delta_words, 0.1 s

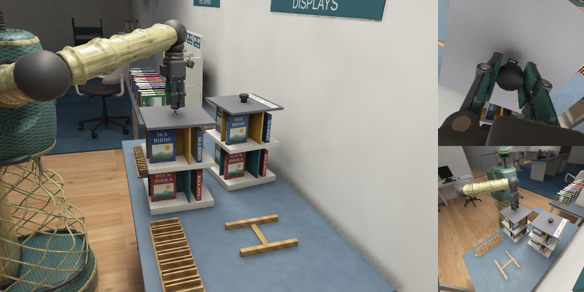R -145 328 1173, 0 100 1, -48 -1 88, 36. Base. Camera 725, 1 39 92, 100 -4 0

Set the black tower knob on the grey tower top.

R right 2 down 4 near 2 tipaway 3 tipleft 1 close 36 B500500500
